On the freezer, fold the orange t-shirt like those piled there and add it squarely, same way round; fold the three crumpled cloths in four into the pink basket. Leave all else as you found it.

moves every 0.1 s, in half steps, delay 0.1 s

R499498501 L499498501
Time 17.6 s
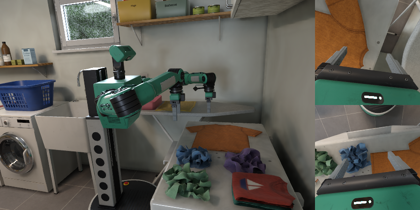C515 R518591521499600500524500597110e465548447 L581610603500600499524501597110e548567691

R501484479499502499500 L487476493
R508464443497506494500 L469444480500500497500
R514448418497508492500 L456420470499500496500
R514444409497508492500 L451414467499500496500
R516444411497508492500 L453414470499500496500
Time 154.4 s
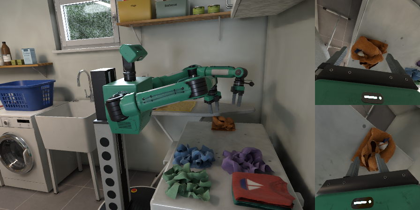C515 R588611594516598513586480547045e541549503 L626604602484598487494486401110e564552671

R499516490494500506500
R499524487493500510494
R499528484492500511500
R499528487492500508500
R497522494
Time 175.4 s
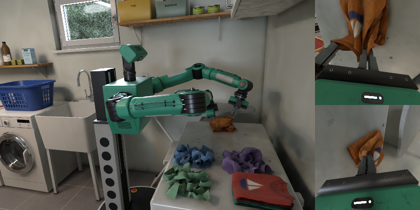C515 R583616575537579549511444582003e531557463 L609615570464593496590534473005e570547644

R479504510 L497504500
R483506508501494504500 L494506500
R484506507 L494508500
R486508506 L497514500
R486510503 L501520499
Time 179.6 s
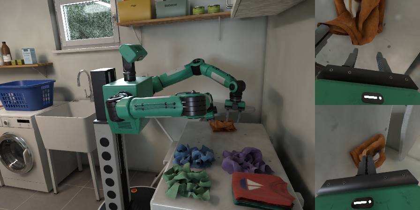C515 R581620576534579551510443582003e531559463 L606617558491600502596509473052e568539637

L499498501
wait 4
L504500510501500504497
L510502521503500508494
L514504525503500511500
L511504523501500510500
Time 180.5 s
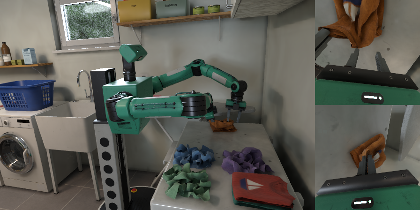C515 R581620576534579551510443582003e531559463 L607617561487599503595513473046e568540638

L506510514501500507500
L500514506
L497518500e503508489
L496520499
L496520501
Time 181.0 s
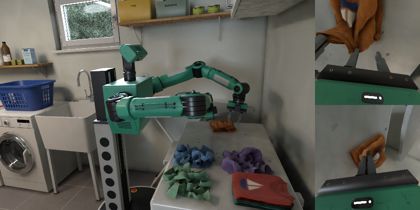C515 R581620576534579551510443582003e531559463 L609621564483598504595518473046e569543638

L496520501
L497518503
L497516500
L497510500
hold
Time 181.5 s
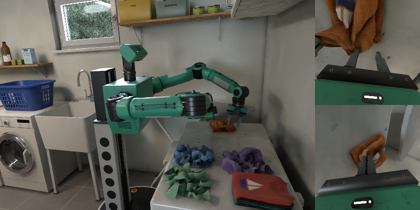C515 R581620576534579551510443582003e531559463 L608626564483598504595518473046e570546638

hold
hold
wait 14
L496500501504496513497
L494502503508494525494
L494504503508496531500
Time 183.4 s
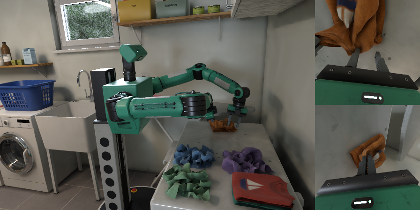C515 R581620576534579551510443582003e531559463 L608627564477597506594524475040e571547637

L493502504508498531490e507538456
L489498506506500525500e506528463
L486496506504500518490
L487494507
L487494507501500501490
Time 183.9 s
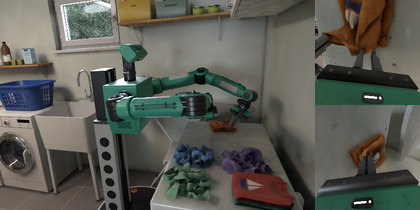C515 R581620576534579551510443582003e531559463 L606627565456589511586545479020e572554629

L489492506
L489492503500500500495
L489494503500500500495
L492494503
hold
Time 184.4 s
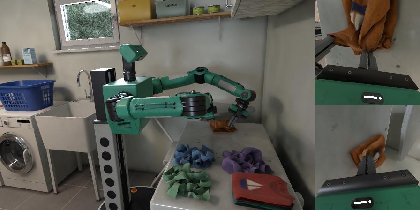C515 R581620576534579551510443582003e531559463 L604626566456589511586545478004e572553632

hold
L496498499
hold
hold
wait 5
R499494501 L501490504
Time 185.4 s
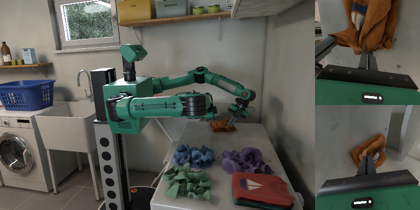C515 R581620576534579551510443582003e531559463 L604626566456589511587545478004e572553632

R499490501 L504480507
R499488501 L506474508
R497488500 L506474506
R497488500 L507474507
R499488501 L507474507e497492494
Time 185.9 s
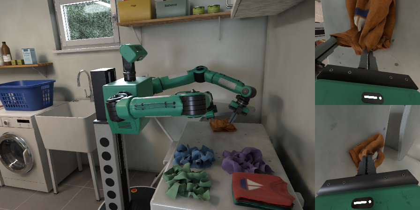C515 R581618576534579551510443582003e531558463 L605621568456589511587545478004e572551633

R499488501 L507476507e497490492
R497488503 L506476506
L501484504
hold
hold
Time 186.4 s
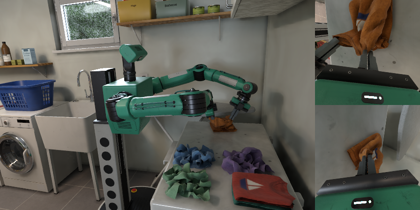C515 R581616577534579551510443582003e531557463 L607616569456589511586545478004e571548633

hold
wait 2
R499480504493502501500e506474520 L500480506494500500500
R500462511484504504500 L503462511487498499500
R500452517479506504500 L503452517483498497500
R500454517479506504500 L503454517483500497500
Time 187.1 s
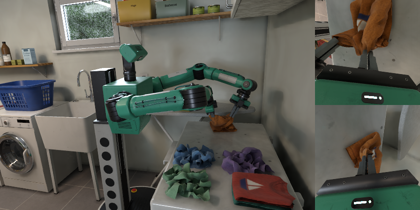C515 R581611578533583545513449585003e532552467 L608611570457590505587543477004e571547636

R501454516482506504500 L504454513484500499500
R501454513482504504500 L504454513486500497500e493486527
R501454513480504506500 L504452513486498497500e492484525
R501452513480506506500 L503452514484498499500e492488528
R501456518482506504500 L504456518483498497500
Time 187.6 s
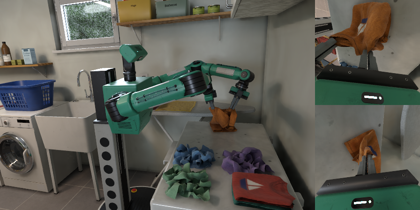C515 R582600582531591528519466592003e533540479 L610599574459591493588538472004e568542646

R503462523483504503500 L506462525483498497500
R503466525483504503500 L504464527482498499500
R504464527483504503500 L506464525482498499500
R504462527483506503500 L506462525482498499500
R503462525483506503500 L506462525482498499500
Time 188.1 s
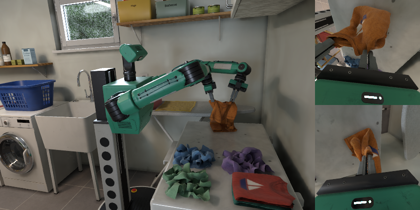C515 R584590588529595512523481595003e534531494 L612590581460589477589531467004e566541657

R504462524483504503500 L506462525483498497500e489498531
R504464524484504504500 L506462525483498497500
R504464524484504504500 L506462525482498499500
R503466523484504504500 L504466524482498499500
R500476514489504503500 L503476514
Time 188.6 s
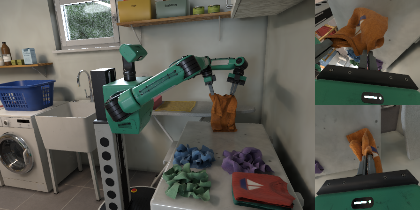C515 R585581595526597497528495596003e533526511 L614580588462585462590524464004e562541667

hold
R499498496
hold
hold
hold
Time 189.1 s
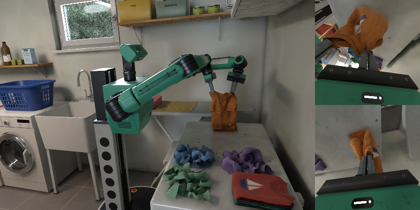C515 R586579596525597494529499596003e532525516 L614578589463584460590523464004e562542670

L496498501
R496498499
L496498499
hold
hold
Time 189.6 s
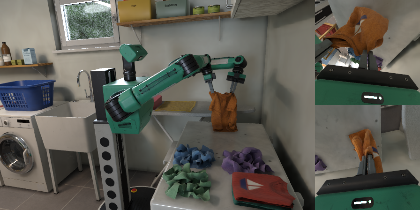C515 R586579597525597494529499596003e532525516 L614579590463584460590523464004e561542670

hold
hold
hold
hold
hold
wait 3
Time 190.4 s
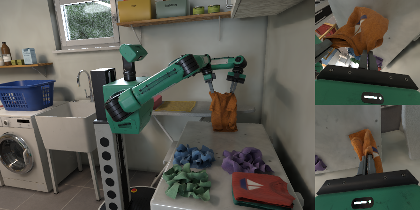C515 R586579597525597494529499596003e532525516 L614579590463584460590523464004e561542670

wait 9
R503508520508496497500 L504508518500502503500
R508516540518494496500 L510516538499504507500
R514522551523494497500 L514522548499504510500e507520499
R514520551524494496500 L514522548499506510500e507516493
R511520551524494496500 L513520547499506510500
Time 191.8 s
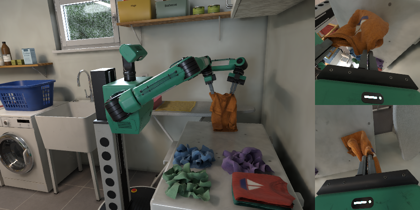C515 R588582604527596504526489596003e534529517 L616582596458582460589526462004e562545671

R510518547523494494500 L511520545499506510500
R510522541523494494500 L508520540
R506524534521494496500 L507524533497502503500
R504524527521496496500e511528489 L504524527496500501500
R504524527520496494500 L504526527496500501500
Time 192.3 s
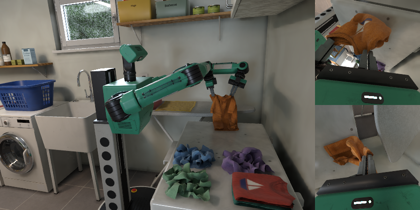C515 R591588616529592525520469593003e537537517 L620588607451578460585532458004e563550672

R504524527520494494500 L503526528497500500500
R503524523520494494500 L501524524
R497518500 L497520500511500497500
R492514475 L490514473527500493500e510478470
R487510459503500500500 L486508458535500490500e513468459
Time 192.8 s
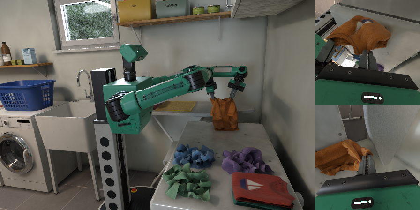C515 R593595621532586539515454588003e540543513 L622595613451578460585532458004e563553674

R487510456 L487508459535500490500e513474456
R489514460503500500500 L489514460528500494500e513484456
R489518463 L490516462523500494500e513486456
R487518462503498500500 L489518463518500496500
R487516459504498499500 L487518459518502496500
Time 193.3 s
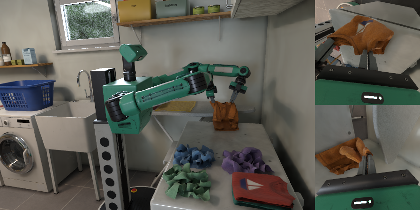C515 R590599611532585541515453587003e540544502 L619599603457589483587536468004e565546665

R487516459 L487518459518500496500
R489518460504500499500 L487518459517500494500
R489522463504498499500 L487520462516500496500
R489528463504498499500 L489526463514500497500
R489530463507498499500 L489530463513500496500e511502455
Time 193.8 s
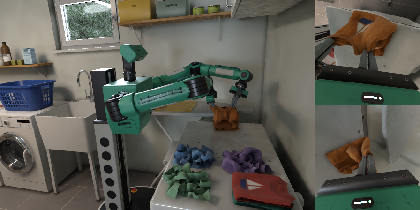C515 R588605601532584544514450585003e539547490 L616605593461592497589537473004e567545656

R487530462507498499500 L489530463513500496500
R489528460507498499500 L489526463513500496500
R490530462507498499500 L487530462513500496500
R490536462507498499500e490526456 L489534460511500497500
R487540462508498497500 L489538460511500497500
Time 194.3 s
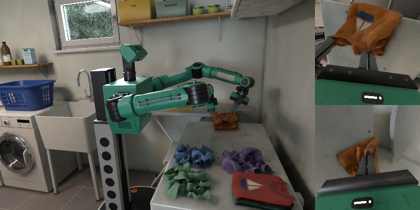C515 R585613591532581549512445583003e537553479 L614613583464593508590537477004e570546645

R489542460508498497500 L489542463511500497500
R489538463508498497500 L487540465511500497500
R492524477507498499500 L492524477
R494508492
L499496501
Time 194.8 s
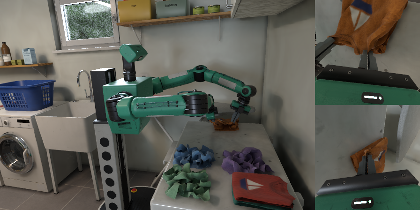C515 R583623582533577555509439579003e534560468 L612623574465592517591538481004e571550635

hold
hold
R499498499 L499498499501500499500
R500498497
hold
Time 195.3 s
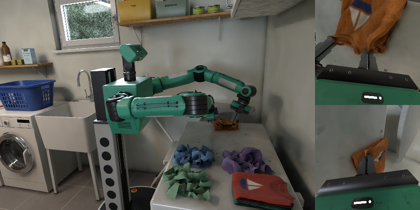C515 R583623583533577555509439579003e534560468 L612623574465592516591537481004e571550635

hold
L497498500
R499498499
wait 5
R501504499 L503500500504500504500e501510476
R504508496501500499500 L506504500507498510500e503518460
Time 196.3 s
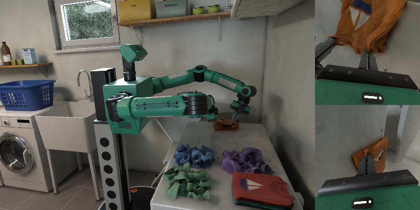C515 R583623582533576555509439579003e533560467 L612623574465592517591537481004e571550635

R507512493 L507506499508498511500
R508512492504500499500 L506506497508498508500
R507512493 L506506500508498508500
R506512494 L506504500510498510500
R506512494501500499500 L507506499510500510500
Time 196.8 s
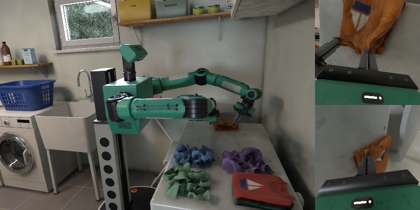C515 R586627581533575557509437578003e533563466 L615625574457587523587547486004e572555626

R506512494501498499510 L507504499507500510505
R503508494501498499505 L503502500
R500502497503500500507 L500500500501500501508
R496498499 L499500501
R494496497500500500504 L500500500501500499503
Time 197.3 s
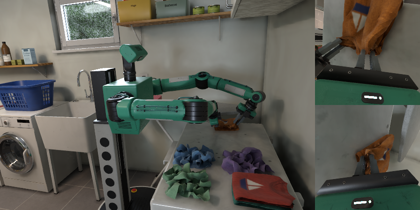C515 R587629579533574558508436577013e533566465 L616626574452584527584552488014e572560619

R494492492 L503494497500500497500
R492486486 L504486493500500494500
R487482482 L506480492499500493500
R487482482500500500505 L506478492497502492505
R489482480 L508478492497502492500
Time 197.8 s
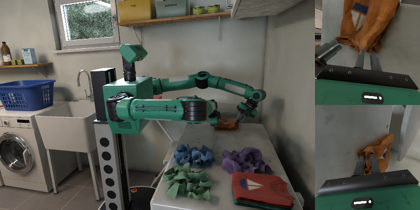C515 R585626576533574558508436577023e531565462 L618624572455585526586549488022e572559617

R487480484497500500522 L508478494497502492522
R477472497487504499500 L503472506490502487500e500468525
R466462517476508499522 L497460517483502483523
R458454528469510497500e516416558 L493450527479502479500
R458452528466510497523 L493450527477502480523
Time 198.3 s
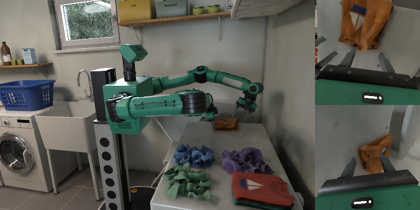C515 R580619575536580548511445583066e531556463 L620616573466592519591537482066e571550625

R460454523467508499500 L494450523479502482500
R462456524469508500509 L494454523480500483508
R472464528475508500500 L489460537486500483500e480466576
R480472537477508500507 L484466555493500484507e476468578
R486480540482508501500 L482468564496500484500e473474578
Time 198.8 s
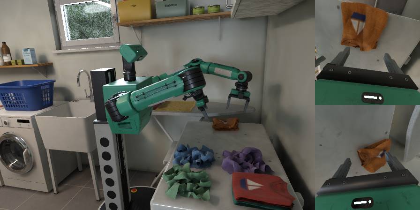C515 R572609582539589522517469594103e533536481 L618605582482598504596518477102e567539647

R486480540482506501507 L480470565496500487508e472480576
R487480538483506500500 L480470565496500487500e469482574
R487478535483506500500 L482472558497500489500
R490486521 L487482538500500492500
hold
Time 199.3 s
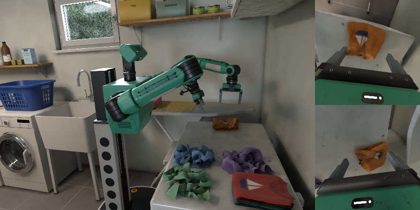C515 R569604593539592505523485596110e534528501 L614598598494600501597506476110e558533669

R499498496 L499498496
R499498496500500500500
R497498500
L493500499500500500493
L483524480499500499500
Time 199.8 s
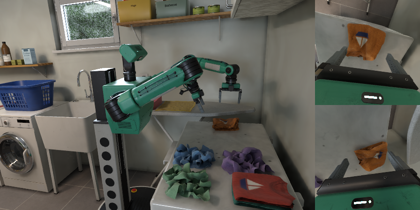C515 R569604593539592504523485596110e534528503 L614598599495600501597505476110e558532670

L475550458499500496488
L469566446500500494500e517516475
L466566443500500494493e518514470
L463564446499500496500e518514467
L466562452499500496505
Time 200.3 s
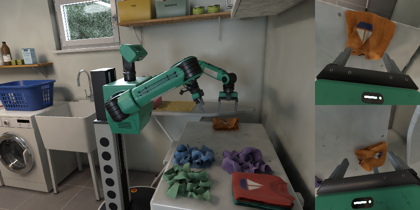C515 R569604593539592505523485596110e534528503 L607612587498600501597502476089e560535666

L482554467
L496546484499500499505
L503542494
L501538496500500500503
L501530496
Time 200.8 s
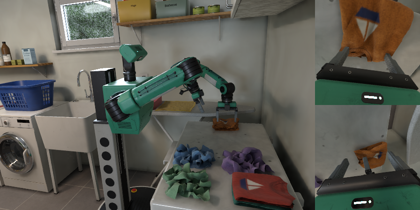C515 R569604593539592504523485596110e534528503 L604626582500600500597500476103e564540661

L500524497e507512490
L501522499e506510492
L501522499500500500504e506512492
L500522497
L500520497
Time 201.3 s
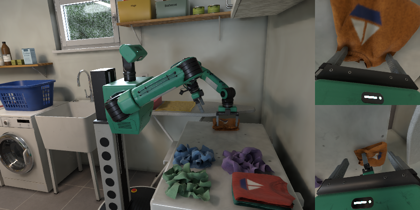C515 R569604593539592504523485596110e533528503 L605632581500600500597500476107e566543659

L499512499
L499504499
L497488500
L499472501
L499472501
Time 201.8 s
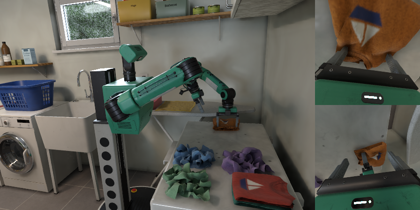C515 R569604593539592505523485596110e533528503 L605632581500600500597500476107e566544659

hold
hold
hold
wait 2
L497498497
L499498496
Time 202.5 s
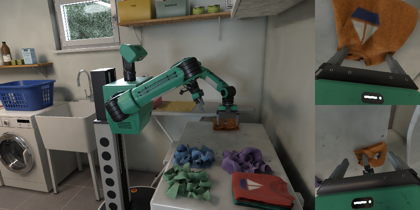C515 R569604593539592504523485596110e533528503 L606630582500600500597500476107e565543660

hold
hold
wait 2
L497478500
L499460504e493480504
L504452521
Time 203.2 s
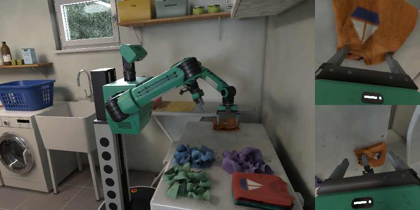C515 R569604593539592504523485596110e533528503 L606629581500600500597500476107e565543660

L507458541
L511462554
L513464555
L513462552e482492535
L511464548e482488530
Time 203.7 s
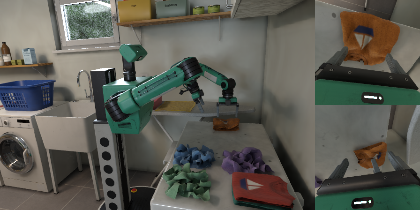C515 R569604593539592504523485596110e534528503 L608618592500600500597500476107e561539669

L506476531
hold
L499498499
hold
hold
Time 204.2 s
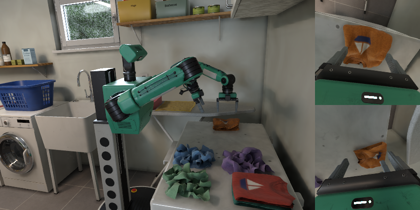C515 R569604593539592504523485596110e533528503 L610614599500600500597500476107e558537673

hold
R492498486511510506500 L497512500
R484496470521518513500 L499524499
R482496462524522516500 L499532499
R480494463524524516500 L497530497
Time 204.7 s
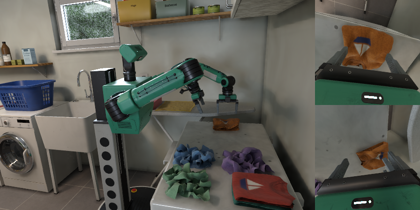C515 R567603589535593510532478592110e533529497 L611617599500600500597500476107e559538673

R479494467527524516500 L496530501
R482494467527522516500 L499530501
R483496466524522516500e489522435 L500530500
R482494465523522514500 L499532499
R479496462514514508500 L497532500e507512493
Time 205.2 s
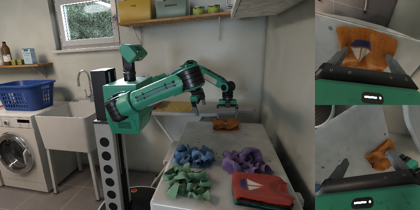C515 R562603581526593525554465576110e531534479 L611626599500600500597500476107e560543673

R475496458 L497534500e507512493
R475496455 L497536500e510516490
R476496459500500500500 L497536500e510520490
R484498473 L499522499
hold
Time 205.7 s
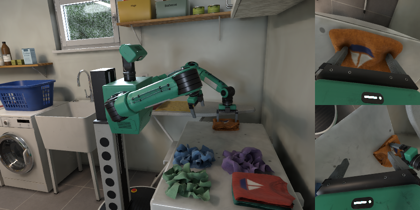C515 R557602570525593528558462572110e526535466 L611634599500600500597500476106e562546672

hold
hold
hold
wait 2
R496500493501502499500 L486506497500488500500e503514503
R493500487 L476504493500474500500e501520510
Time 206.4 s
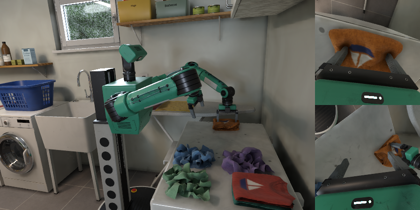C515 R556602570524593528558463572110e525536465 L611634599500600500597500476107e562546672

R492500483501504499500 L467506490501468501500
R490502484501504499500 L462504490501466501500
R490502484501504499500 L459504493501466501500
R490502484501504499500 L458506494500466500500
R490502484503506497500 L455506494500468500500
